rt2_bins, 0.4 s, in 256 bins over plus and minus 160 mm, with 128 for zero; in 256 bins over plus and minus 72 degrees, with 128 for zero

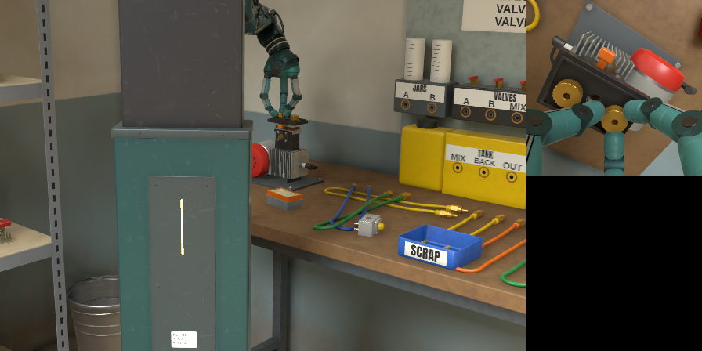R 563 -168 191, 0 0 -100, 62 79 0, 20, tips 0 -18 152, 16 9 153, -16 9 153. Base. Camera -1410 -169 505, 97 2 -24, 3 -100 1

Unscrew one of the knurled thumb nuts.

0 128 128 128 128 128 157 251 128 135 125 120 123 123 136 123 122 128 128 128
